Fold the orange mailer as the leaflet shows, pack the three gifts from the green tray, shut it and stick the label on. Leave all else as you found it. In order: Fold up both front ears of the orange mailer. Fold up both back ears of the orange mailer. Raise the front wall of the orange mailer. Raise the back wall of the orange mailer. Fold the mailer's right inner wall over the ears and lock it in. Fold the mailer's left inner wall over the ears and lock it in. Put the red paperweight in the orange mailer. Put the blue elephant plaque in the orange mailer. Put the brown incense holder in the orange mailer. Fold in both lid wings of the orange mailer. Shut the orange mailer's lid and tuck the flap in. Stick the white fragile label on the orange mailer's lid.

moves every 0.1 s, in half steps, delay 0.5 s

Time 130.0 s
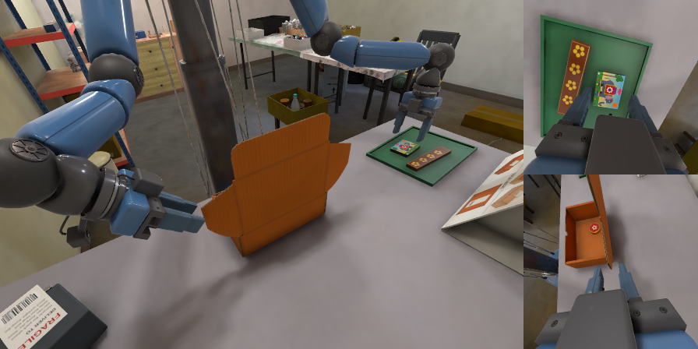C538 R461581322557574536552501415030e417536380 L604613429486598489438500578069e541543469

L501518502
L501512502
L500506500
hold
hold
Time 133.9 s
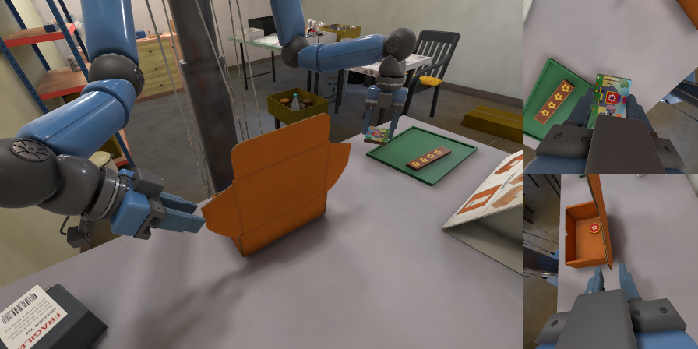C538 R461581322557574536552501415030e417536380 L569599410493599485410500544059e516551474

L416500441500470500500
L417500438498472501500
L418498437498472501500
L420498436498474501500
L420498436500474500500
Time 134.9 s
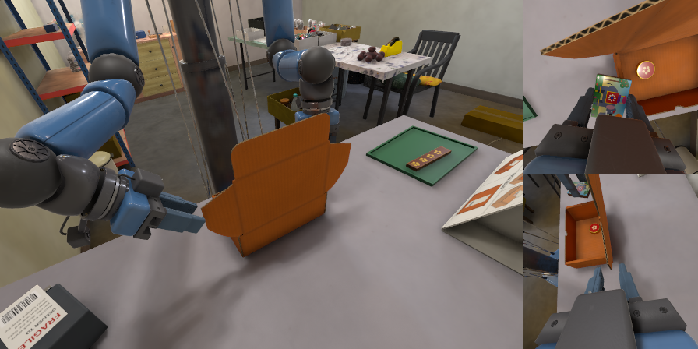C538 R461581321557574536552501415030e417536380 L520599380503598483401501486059e505551468

L425504440500474500500
L443530455501482502500
L466558474499488503500
L484576489498494501500
L496578498
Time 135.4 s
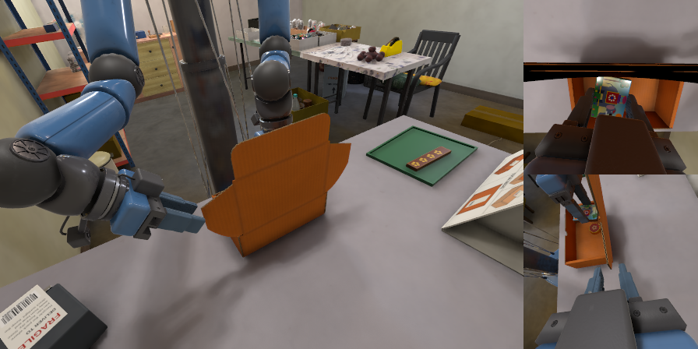C538 R461581321557574536552501415030e417536380 L498599361507598484408500462059e499545451

L501568502
L503552501
L503536501
L501520502500500500513
L501508502
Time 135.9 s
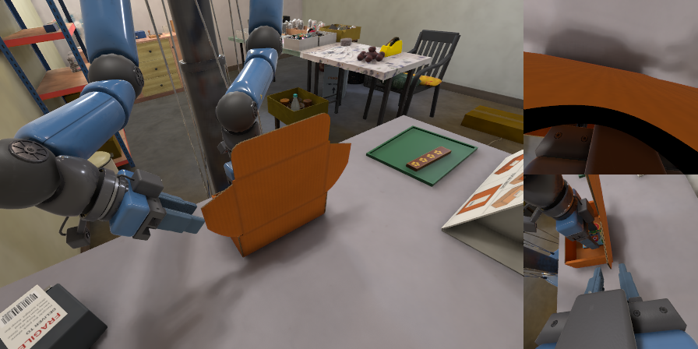C538 R461581321557574536552501415030e417536380 L484610351509599486415500448059e493537437

hold
L501500502
hold
hold
hold
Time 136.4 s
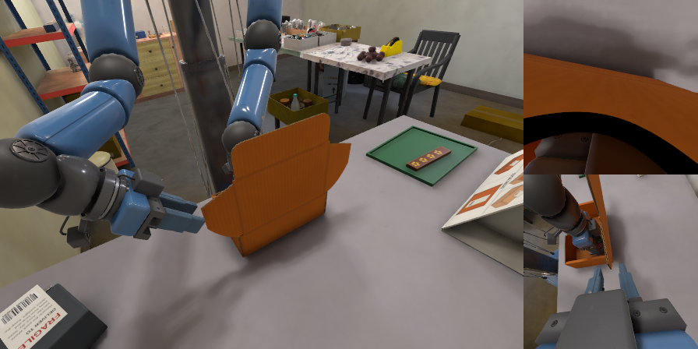C538 R461581321557574536552501415030e417536380 L485623351509599485415500448059e492533432

hold
L500472500
L500442500
L500418500
L503406505500502500500
L520412518502508499500
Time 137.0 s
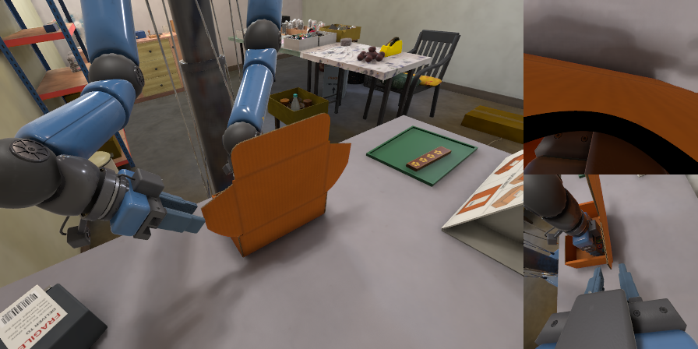C538 R461581321557574536552501415030e417536380 L485624351509599485415500448072e492533431

L542432536504516500500
L566462552506522499500
L579490563508528498500
L585500568508530498500
L585500568508530498479
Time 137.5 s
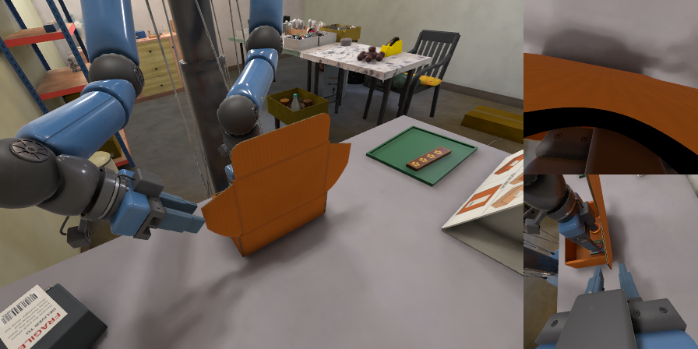C538 R461581321557574536552501415030e417536380 L485607351509598485414500448072e493538438

L582500568508530498500
L582502568508530498500
L584502567508528498500
L584500567508528498500
L583500565507530496500
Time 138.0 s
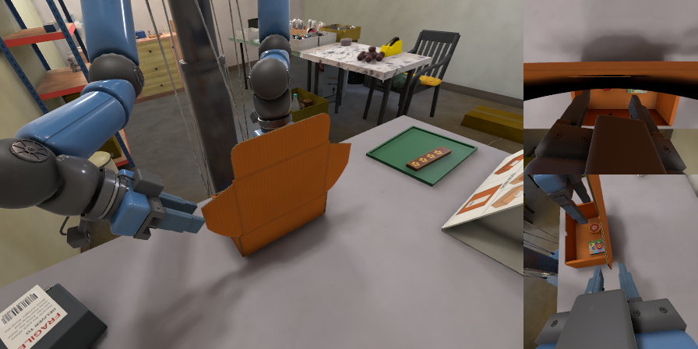C538 R461581321557574536552501415030e417536380 L502598365507599488405503468072e501546452

L584500564509530495500
L585500557510532497500
L584500548510534497500
L582500537510534497500
L581500527508534498500
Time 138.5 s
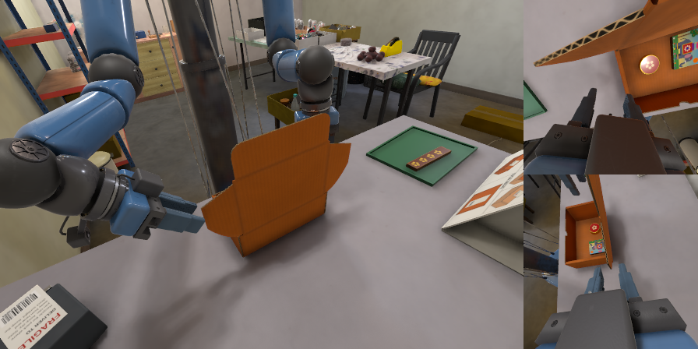C538 R461581321557574536552501415030e417536380 L525598384506600493400505496051e506550466

L579500520508534498500
L577500517510534497500
L575498516510534497500
L576498515507534496500
L579500516507536496500
